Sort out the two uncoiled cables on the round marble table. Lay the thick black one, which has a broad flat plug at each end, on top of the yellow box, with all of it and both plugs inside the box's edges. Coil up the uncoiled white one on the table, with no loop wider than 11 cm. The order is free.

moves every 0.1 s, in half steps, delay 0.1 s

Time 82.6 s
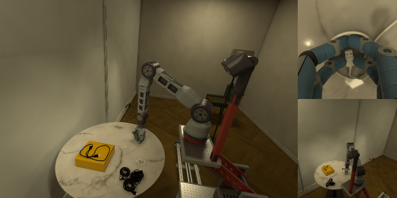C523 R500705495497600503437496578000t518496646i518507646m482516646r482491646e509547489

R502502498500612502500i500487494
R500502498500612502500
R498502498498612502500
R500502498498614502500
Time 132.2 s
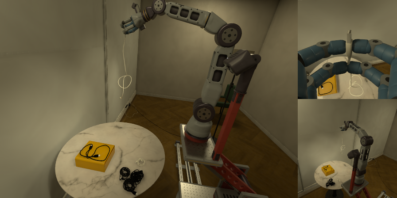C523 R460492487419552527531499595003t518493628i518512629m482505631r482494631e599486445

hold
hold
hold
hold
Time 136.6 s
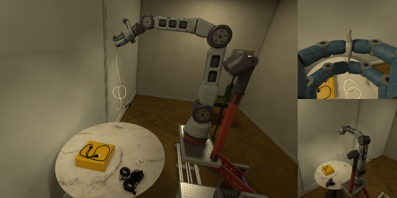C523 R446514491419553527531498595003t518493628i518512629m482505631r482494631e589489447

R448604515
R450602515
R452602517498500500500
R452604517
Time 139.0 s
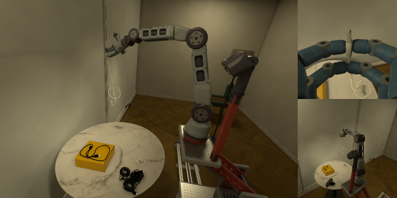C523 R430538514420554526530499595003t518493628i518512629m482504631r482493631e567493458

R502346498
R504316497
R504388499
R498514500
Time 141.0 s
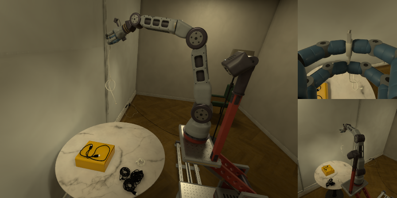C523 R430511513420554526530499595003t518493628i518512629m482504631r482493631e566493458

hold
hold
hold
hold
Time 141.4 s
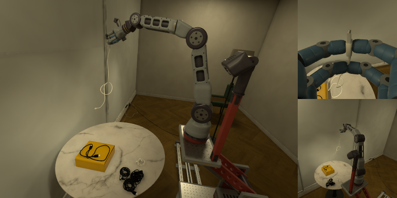C523 R430511513420554526530499595003t518493628i518512629m482504631r482493631e566493458

hold
hold
hold
hold
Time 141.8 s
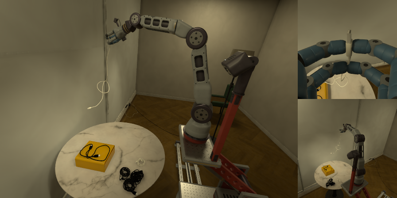C523 R430511513420554526530499595003t518493628i518512629m482504631r482493631e566493458

hold
hold
hold
hold
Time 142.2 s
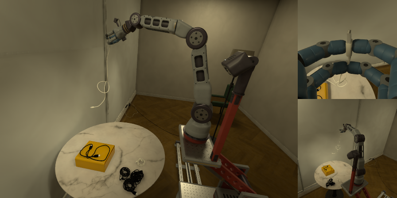C523 R430511513420554526530499595003t518493628i518512629m482504631r482493631e566493458

hold
hold
hold
hold
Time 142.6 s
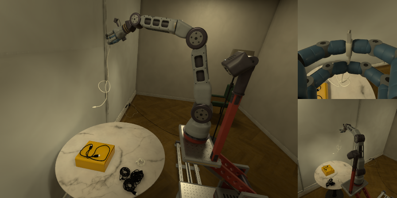C523 R430511513420554526530499595003t518493628i518512629m482504631r482493631e566493458

hold
hold
hold
hold
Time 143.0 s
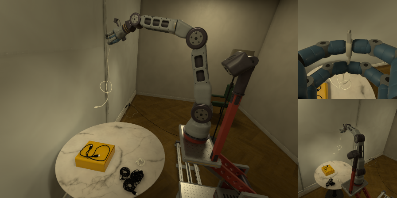C523 R430511513420554526530499595003t518493628i518512629m482504631r482493631e566493458

hold
hold
hold
hold
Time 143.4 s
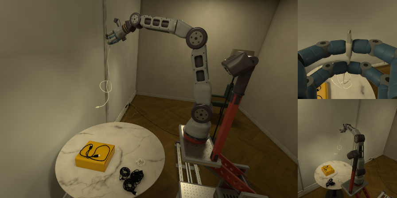C523 R430511513420554526530499595003t518493628i518512629m482504631r482493631e566493458

hold
hold
hold
hold
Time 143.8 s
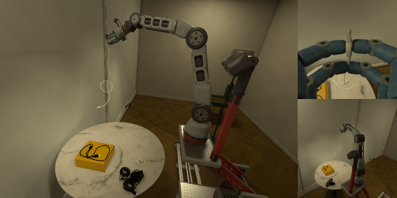C523 R430511513420554526530499595003t518493628i518512629m482504631r482493631e566493458

hold
hold
hold
hold
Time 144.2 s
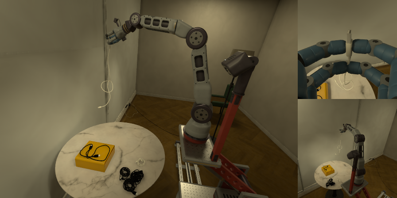C523 R430511513420554526530499595003t518493628i518512629m482504631r482493631e566493458

hold
hold
hold
hold
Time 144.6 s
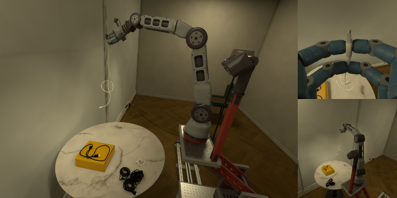C523 R430511513420554526530499595003t518493628i518512629m482504631r482493631e566493458

hold
hold
hold
hold
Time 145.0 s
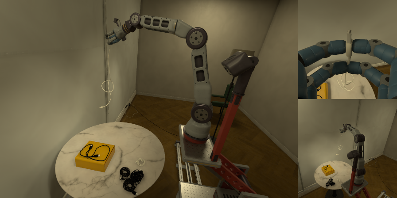C523 R430511513420554526530499595003t518493628i518512629m482504631r482493631e566493458

hold
hold
hold
R495544493500502500500
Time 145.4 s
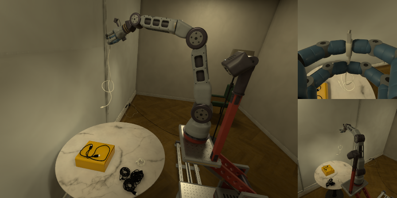C523 R430511513420554526530499595003t518493628i518512629m482504631r482493631e566493458

R492586485500504500500
R489612479502504498500
R491610481
R491612479500502498500
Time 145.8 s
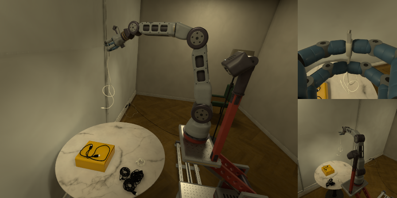C523 R429527510421555528532498595003t518493628i518512629m482504631r482493631e567492457

R491612481
R491610481
R489612481
R489610481498500498500
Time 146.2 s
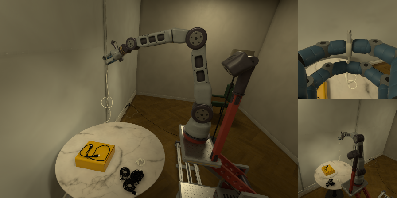C523 R427547507422555528533498594003t518493628i518512629m482504631r482493631e565493457

R489604481
R494584487
R499560492
R502546500
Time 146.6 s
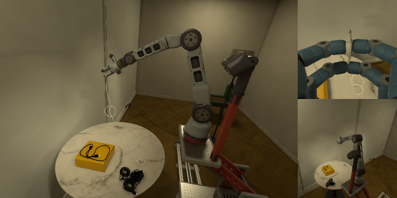C523 R425569503422556528532499595003t518493628i518512629m482504631r482493631e557496458

R500540500
R502528498500500498500
hold
hold
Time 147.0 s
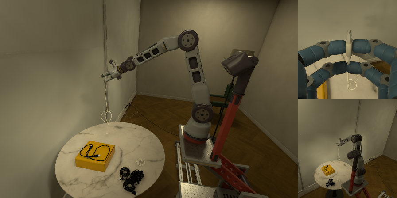C523 R425576503422556527532499595003t518493628i518512629m482504631r482493631e555497459

hold
hold
hold
hold
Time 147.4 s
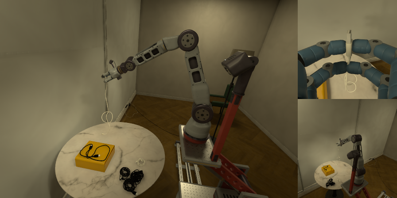C523 R426576502422557527532499595003t518493628i518512629m482504631r482493631e555497459

hold
hold
hold
hold
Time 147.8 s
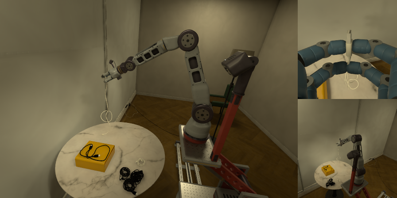C523 R426576502422557527532499595003t518493628i518512629m482504631r482493631e555497459

hold
hold
hold
hold
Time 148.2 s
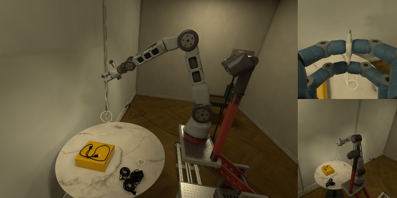C523 R426576502422557527532499595003t518493628i518512629m482504631r482493631e555497459

hold
hold
hold
hold
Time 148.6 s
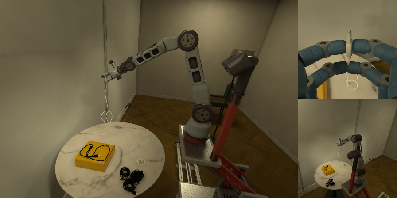C523 R426576502422557527532499595003t518493628i518512629m482504631r482493631e555497459

hold
hold
hold
hold
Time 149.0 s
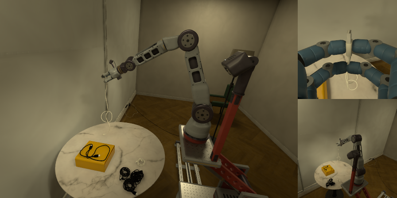C523 R426576502422557527532499595003t518493628i518512629m482504631r482493631e555497459

hold
hold
hold
hold
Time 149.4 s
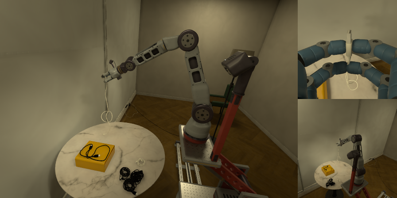C523 R426576502422557527532499595003t518493628i518512629m482504631r482493631e555497459

hold
R500508500
R500514500500500500500
R500520500
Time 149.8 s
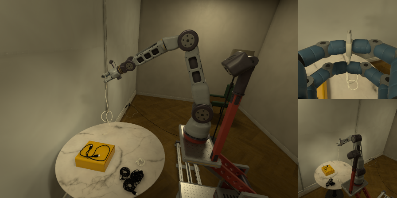C523 R426577502422557527532499595003t518493628i518512629m482504631r482493631e555497459

R500520498500500500500
R500520498
R500518500500500498500
R502518500
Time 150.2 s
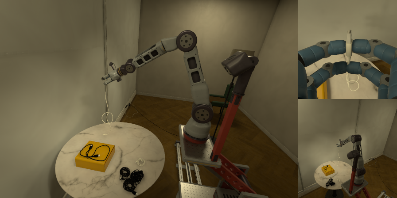C523 R426581502422557526531500595003t518493628i518512629m482504631r482493631e553498460

R500520498
R500520498498500500500
R500518498
R502524500
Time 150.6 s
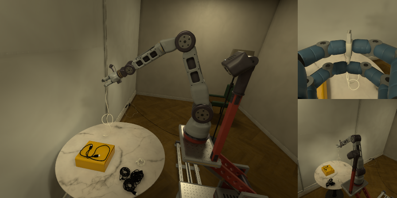C523 R426584502423558525531500595003t518493628i518512629m482504631r482493631e552498460

R506554503497500496500
R511584507495500497500
R520596513494500497500
R531594520494502499500
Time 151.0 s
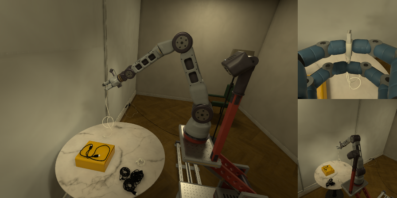C523 R427597503423560524531502595003t518493628i518512629m482504631r482493631e546501463

R540590527494504499500
R544588528494504501500
R549582532496506501500
R551582533498510500500
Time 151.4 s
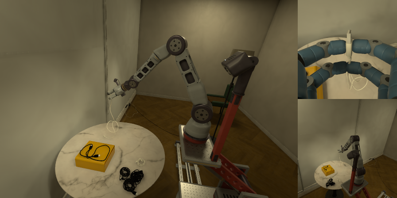C523 R436615508424561523533506594003t518493628i518512629m482504631r482493631e541506469

R553578535500512500500
R554578537502512498500
R555576537504514497500
R555576537506514497500
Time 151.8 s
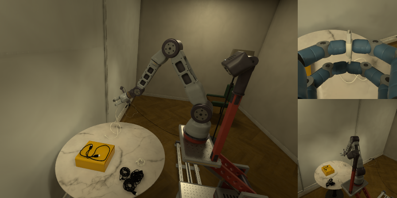C523 R446631515426561529540506591003t518493628i518512629m482504631r482493631e536511476

R556574539508514497500
R551568535509514495500
R533542522
R513516506
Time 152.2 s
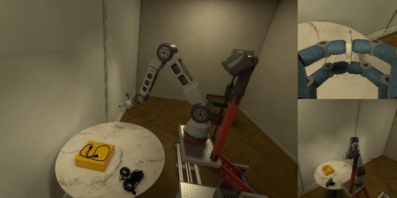C523 R457645523431561539549500587003t518493628i518512629m482504631r482493631e530518482

hold
hold
hold
hold
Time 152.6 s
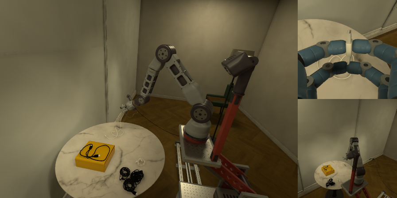C523 R458646523431561539549500587003t518493628i518512629m482504631r482493631e530518482

R527526504500504498500
R554550511497508496500
R571566515497510494500
R573562514497510494500
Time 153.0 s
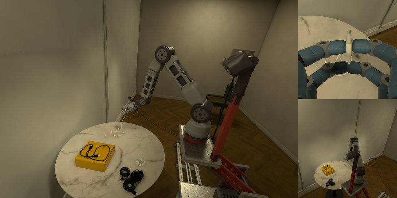C523 R463651524433563540552500586003t518493628i518512629m482504631r482493631e529520484

R574562512497510494500
R575560514495510495500
R575556514495512493500
R579554515492514489500
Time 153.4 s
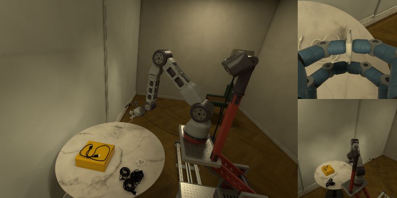C523 R480665527439566543558500581003t518493628i518512629m482504631r482493631e527529495

R581548515492514489500
R583546517490514489500
R585542517490516489500
R587536516490516489500
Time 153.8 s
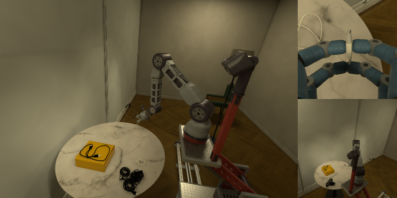C523 R495674530447572545565500576003t518493628i518512629m482504631r482493631e528533502

R589530516490518487500
R589526518488518487500
R591522516486520486500
R593520518484522486500
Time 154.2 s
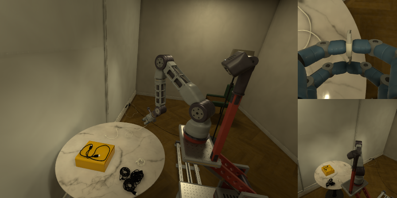C523 R513680533459579545573500568003t518494628i518512629m482504631r482493631e534535510

R593516518484522488500
R587514516484522488500
R556508511489514491500
R523504505495506497500
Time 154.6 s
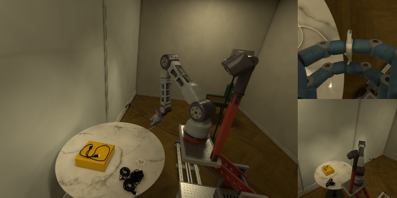C523 R534685537474588540584500555003t518494628i518512629m482504630r482493632e546534519

hold
hold
hold
R478488499502476488500
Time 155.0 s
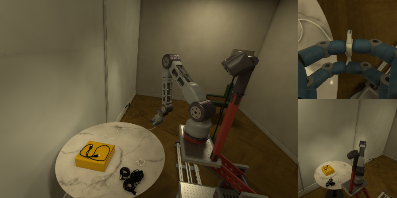C523 R535685537474588540584500554003t518494628i518512629m482504630r482493632e547534519

R457472498503452477500
R448450491504438473500
R456436486504436473500
R459430483508422471500
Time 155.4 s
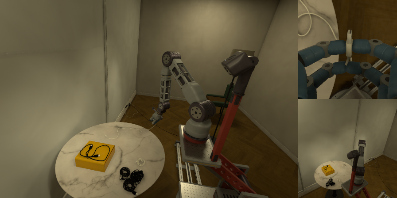C523 R527678536475591534562487578003t518493628i518512629m482504630r482493632e546524509

R459432483512408468500
R460432485514398468500
R460432485516394468500
R466432490520392471500
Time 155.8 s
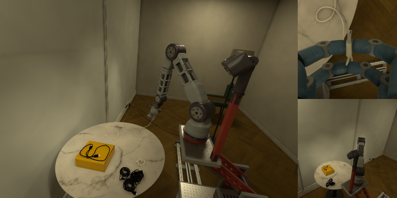C523 R520666533476593527508474596003t518493628i518512629m482504630r482493632e549514499

R469436492525392474500
R473434496532394480500
R475436495534396481500
R483444494536398481500
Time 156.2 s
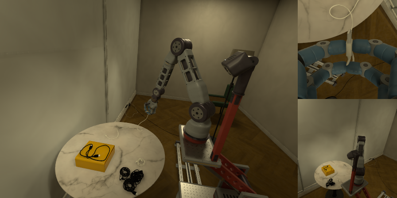C523 R513650531473593526430463561003t518494628i518512629m482504630r482493632e557504486

R489456495535400479500
R497462492535402477500
R501464490535404477500
R504468485537404475500
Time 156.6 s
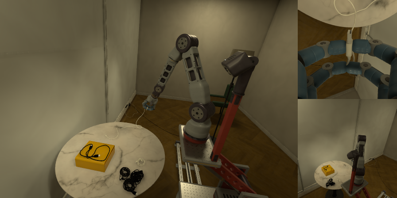C523 R511642530468591528406467500003t518494628i518512629m482504630r482493632e561500481

R510470483537404475500
R513474480537404473500
R519480475534404471500
R519488473534404469500
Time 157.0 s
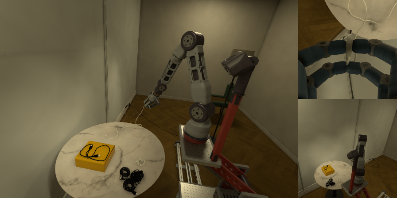C523 R512635527465589528425492434003t518494628i518512629m482504630r482493632e567496475

R523494473534404469500
R521502475532404469500
R521508477530404470500
R518516481530404470500
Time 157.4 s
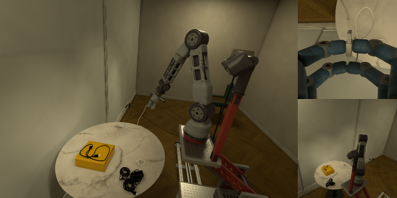C523 R517634521466591525494525403003t518494628i518512629m482504630r482493632e571494471

R514520488528404468500
R509528491526402468500
R505532493524400470500
R503534494522400471500
